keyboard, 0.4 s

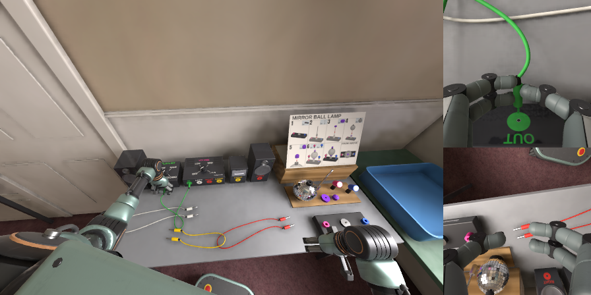R 351 639 135, 0 98 17, -100 0 1, 26, tips 0 -22 129, 12 21 130, -12 21 130. L -327 780 423, 0 100 -5, -100 0 -3, 4, tips 0 12 129, 12 -8 130, -12 -9 130. Base. Camera 815, 0 70 71, 100 0 0

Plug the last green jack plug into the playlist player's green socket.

R> x1 L> a1 w5 x4
